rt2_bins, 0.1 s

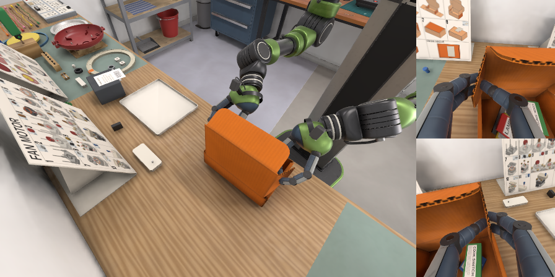R 656 -104 965, 85 3 -53, 3 -100 -1, 0, tips 0 -4 144, 12 9 146, -12 12 144. L 620 96 966, 85 9 -52, 10 -99 0, 0, tips 0 -2 141, 12 -15 146, -12 -18 145. Base. Camera 882 162 1391, -35 -48 -80, -81 59 1

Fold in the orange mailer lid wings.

0 126 127 128 127 127 133 255 128 128 128 128 128 128 128 128 128 128 126 128 128 128 135 255 128 128 128 128 128 128 128 128 128 128 128 128
